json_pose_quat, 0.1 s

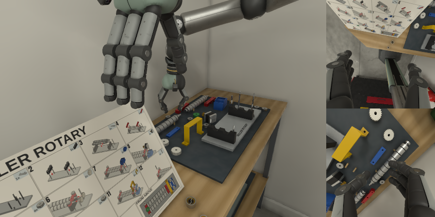R 622 -133 131, 9 4 -99, 78 62 10, 42, tips 0 -33 145, 23 26 146, 0 26 146, -23 26 146. L 397 259 393, 0 0 -100, 0 -100 0, 126, tips 0 76 145, 23 -74 147, 0 -74 147, -23 -74 147. Base. Camera 227 489 473, 52 -74 -43, -83 -55 -6
{"right": {"position": [0.622, -0.133, 0.131], "rotation": [0.031, 0.436, 0.899, 0.040], "gripper": 0.042, "thumb": [0.000, -0.033, 0.145], "index": [0.023, 0.026, 0.146], "middle": [0.000, 0.026, 0.146], "ring": [-0.023, 0.026, 0.146]}, "left": {"position": [0.397, 0.259, 0.393], "rotation": [0.002, 1.000, 0.000, 0.002], "gripper": 0.126, "thumb": [0.000, 0.076, 0.145], "index": [0.023, -0.074, 0.147], "middle": [0.000, -0.074, 0.147], "ring": [-0.023, -0.074, 0.147]}, "base": [0.000, 0.000, 0.000]}

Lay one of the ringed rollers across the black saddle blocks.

{"right": {"position": [0.643, -0.130, 0.114], "rotation": [0.037, 0.568, 0.822, 0.038], "gripper": 0.039, "thumb": [0.000, -0.030, 0.145], "index": [0.023, 0.025, 0.146], "middle": [0.000, 0.025, 0.146], "ring": [-0.023, 0.027, 0.147]}, "left": {"position": [0.398, 0.259, 0.393]}}
